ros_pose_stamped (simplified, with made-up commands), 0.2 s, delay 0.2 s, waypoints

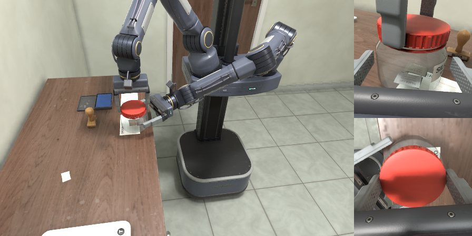R 386 -506 116, 1 0 -100, 3 -100 0, 89. L 375 -489 66, 41 -91 -8, -91 -41 0, 110. Camera 1092 -479 630, -76 15 -63, 16 99 3
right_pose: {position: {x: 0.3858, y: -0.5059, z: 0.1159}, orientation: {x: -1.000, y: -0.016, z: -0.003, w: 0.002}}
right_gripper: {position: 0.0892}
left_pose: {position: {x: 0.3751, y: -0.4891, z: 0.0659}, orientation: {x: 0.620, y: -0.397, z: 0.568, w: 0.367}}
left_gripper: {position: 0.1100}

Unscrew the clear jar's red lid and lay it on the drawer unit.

right_pose: {position: {x: 0.3842, y: -0.5061, z: 0.1155}, orientation: {x: -1.000, y: -0.016, z: -0.001, w: 0.003}}
right_gripper: {position: 0.0792}
left_pose: {position: {x: 0.3825, y: -0.5041, z: 0.0636}, orientation: {x: 0.622, y: -0.399, z: 0.565, w: 0.365}}
